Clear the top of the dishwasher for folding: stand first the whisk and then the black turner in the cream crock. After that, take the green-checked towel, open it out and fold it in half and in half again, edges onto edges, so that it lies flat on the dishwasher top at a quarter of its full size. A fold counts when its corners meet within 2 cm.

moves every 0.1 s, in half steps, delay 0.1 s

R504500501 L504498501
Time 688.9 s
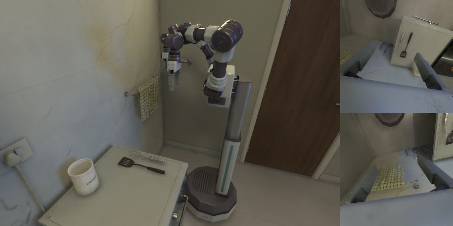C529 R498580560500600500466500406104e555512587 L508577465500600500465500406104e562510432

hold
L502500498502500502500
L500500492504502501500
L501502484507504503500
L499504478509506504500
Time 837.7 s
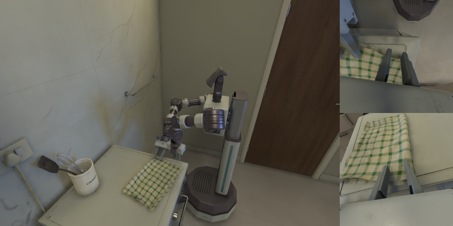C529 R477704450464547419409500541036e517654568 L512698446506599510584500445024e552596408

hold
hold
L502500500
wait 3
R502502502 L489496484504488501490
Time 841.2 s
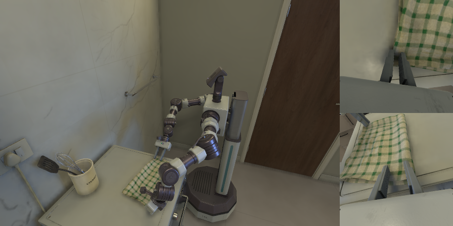C529 R477704450464546419409500541036e517654568 L474707372466590525559500581014e546626396

L525496485
L527488484
L529478484
L532462479
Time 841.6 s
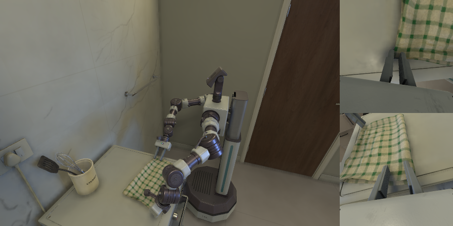C529 R477704450464546419409500541036e517654568 L479706368466590525559500581014e549624395

L534448479
L531450481
L524462487e491490506
L513480495
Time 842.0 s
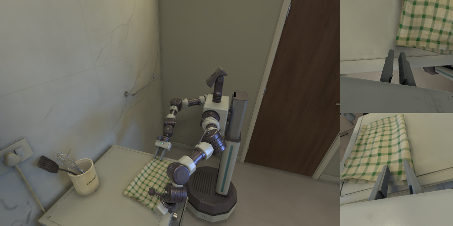C529 R477704450464546419409500541036e517654568 L485697363466590525559500581014e551619397

L504494501
hold
hold
hold
R502494502 L508492500500500500540
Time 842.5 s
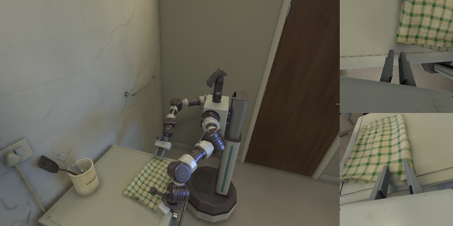C529 R477704450464546419409500541036e517654568 L486695362466591525559500581014e551618397

R505486503 L514484497500500500540
R508470511 L522470496500500500540
R515458521e496462519 L529462494500500500540
R527450541e496456538 L534456495
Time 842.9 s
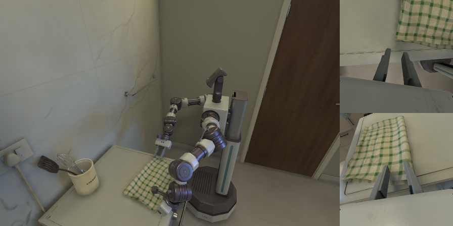C529 R478700451464547419409500541036e517652569 L489691361466591526559499581033e552616397

R538450557 L534454497
R544452564 L532454497
R544454562 L532456497
R535462552 L526466497
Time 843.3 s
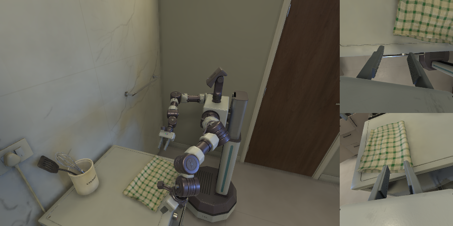C529 R486690463464547419409500541036e516643581 L496682360466591525559499581060e555610399

R526474536 L520476496
R513488516 L510488498
R505494505
hold
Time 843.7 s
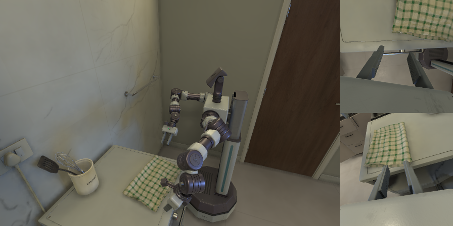C529 R490686469464547419409500541036e517638589 L499677359466591525559499581060e556607401

hold
hold
L503498504
hold
hold
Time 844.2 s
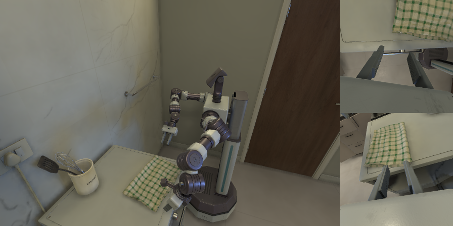C529 R490686469464547419409500541036e517638589 L499678359466591526559499581060e556607401

hold
hold
hold
hold
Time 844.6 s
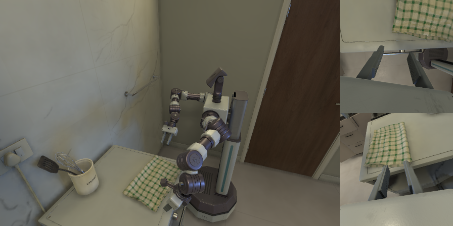C529 R490686469464547419409500541036e517638589 L499678359466591526559499581060e556607401

hold
hold
hold
hold
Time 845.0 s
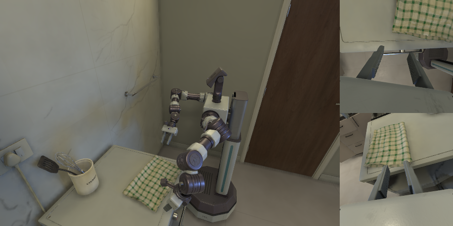C529 R490686469464547419409500541036e517638589 L499678359466591526559499581060e556607401

done
